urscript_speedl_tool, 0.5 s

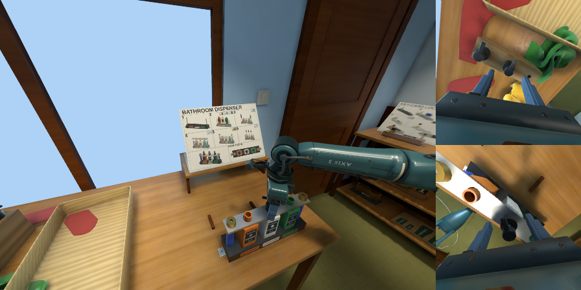R 172 391 330, 0 100 2, 29 -2 96, 72. L -703 352 242, 1 100 1, 54 0 -84, 58. Base. Camera 547, 0 46 89, 100 0 0

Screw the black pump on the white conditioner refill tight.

speedl(in_tool([-0.001, 0.000, 0.000, 0.00, 0.00, -0.08]), a=5) # right
rq_move(182) # right
speedl(in_tool([0.000, 0.000, 0.000, 0.00, 0.00, 0.00]), a=5) # left
rq_move(119) # left
set_base([0.000, 0.000, 0.000])
